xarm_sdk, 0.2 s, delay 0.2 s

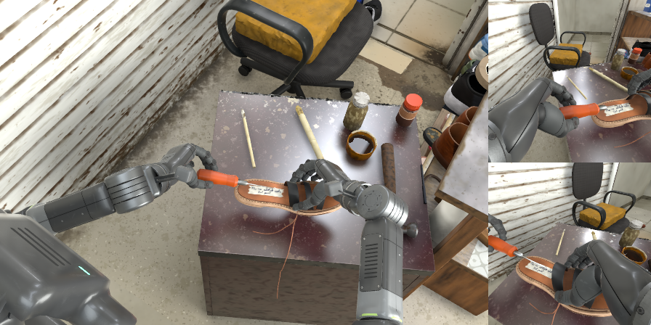R 629 -56 106, -30 53 -79, 84 55 5, 50, tips 16 6 124, 21 65 125, 4 78 126, -12 82 122, -28 82 109. L 538 111 134, 35 -47 -81, -86 -50 -8, 20, tips 15 -28 124, 23 -63 125, 7 -64 125, -10 -42 56, -22 -42 51. Camera 133 -204 1044, 45 26 -86, 55 -84 3
right.set_servo_cartesian([629.2, -56.1, 106.3, 176.7, -37.5, 125.1])
right.set_gripper_position(445)
right.move_thumb(15.8, 6.3, 124.4)
right.move_index(21.2, 65.2, 124.8)
right.move_middle(4.2, 77.7, 126.3)
right.move_ring(-12.0, 82.1, 122.0)
right.move_little(-27.5, 81.5, 109.2)
left.set_servo_cartesian([537.8, 111.1, 133.7, -174.3, -35.8, -63.1])
left.set_gripper_position(179)
left.move_thumb(14.7, -28.4, 123.9)
left.move_index(23.2, -62.9, 125.4)
left.move_middle(6.8, -64.4, 124.9)
left.move_ring(-10.0, -42.4, 56.1)
left.move_little(-21.8, -41.7, 51.4)

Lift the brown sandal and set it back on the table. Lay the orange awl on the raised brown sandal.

right.set_servo_cartesian([629.2, -57.3, 105.9, 175.4, -38.9, 125.9])
right.set_gripper_position(313)
right.move_thumb(15.8, 35.8, 120.5)
right.move_index(20.4, 55.1, 121.7)
right.move_middle(4.9, 63.4, 122.3)
right.move_ring(-11.7, 77.3, 121.7)
right.move_little(-27.6, 81.6, 109.3)
left.set_servo_cartesian([545.2, 94.3, 131.3, -173.9, -36.0, -63.3])
left.set_gripper_position(51)
left.move_thumb(17.4, -55.6, 113.9)
left.move_index(21.3, -49.0, 121.1)
left.move_middle(5.2, -52.2, 119.5)
left.move_ring(-10.5, -41.9, 56.5)
left.move_little(-21.3, -41.2, 51.7)
